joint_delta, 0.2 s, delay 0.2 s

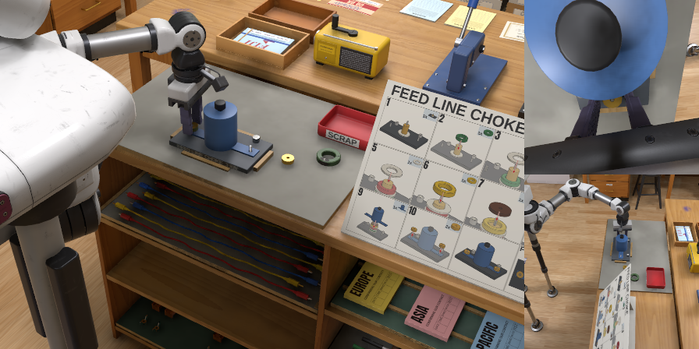R joints -69 96 90 99 84 88 47, 731 174 48, 1 0 -100, -97 -24 -1, 35. Torso joints 476. Base. Camera -224 -704 929, 64 46 -62, 59 -80 2

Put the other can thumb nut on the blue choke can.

R502536446483457550507500 B500500500
